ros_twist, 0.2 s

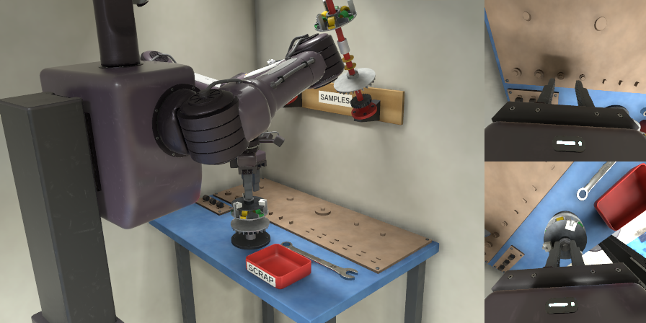R 428 59 993, 0 0 -100, -71 -71 0, 18. L 600 220 923, 0 0 -100, -13 -99 0, 40. Base. Camera -411 -786 1472, 66 68 -31, 70 -71 -5

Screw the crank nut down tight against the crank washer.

right_twist: {linear: {x: -0.001, y: 0.003, z: -0.001}, angular: {x: 0.00, y: 0.00, z: -2.17}}
right_gripper: {position: 0.000}
left_twist: {linear: {x: 0.000, y: 0.000, z: 0.000}, angular: {x: 0.00, y: 0.00, z: 0.00}}
left_gripper: {position: 0.040}
cmd_vel: {linear: {x: 0.000, y: 0.000}, angular: {z: 0.00}}
